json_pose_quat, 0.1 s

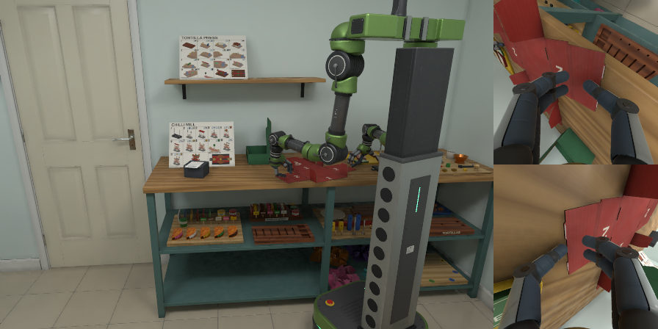R 491 -274 909, 14 63 -77, -10 78 62, 22, tips 0 -21 146, 12 18 146, -12 18 146. L 479 226 929, 13 -64 -76, 12 77 -63, 20, tips 0 19 145, 12 -18 146, -12 -18 146. Base. Camera -1032 1237 1542, 85 -43 -30, -45 -89 -1
{"right": {"position": [0.491, -0.274, 0.909], "rotation": [0.082, -0.027, 0.940, 0.331], "gripper": 0.022, "thumb": [0.000, -0.021, 0.146], "index": [0.012, 0.018, 0.146], "middle": [-0.012, 0.018, 0.146]}, "left": {"position": [0.479, 0.226, 0.929], "rotation": [0.083, 0.032, 0.937, -0.337], "gripper": 0.020, "thumb": [0.000, 0.019, 0.145], "index": [0.012, -0.018, 0.146], "middle": [-0.012, -0.018, 0.146]}, "base": [0.000, 0.000, 0.000]}

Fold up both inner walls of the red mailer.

{"right": {"rotation": [0.083, -0.027, 0.938, 0.334], "gripper": 0.023, "middle": [-0.012, 0.019, 0.147]}, "left": {"position": [0.493, 0.245, 0.918], "rotation": [0.082, 0.032, 0.938, -0.334]}}
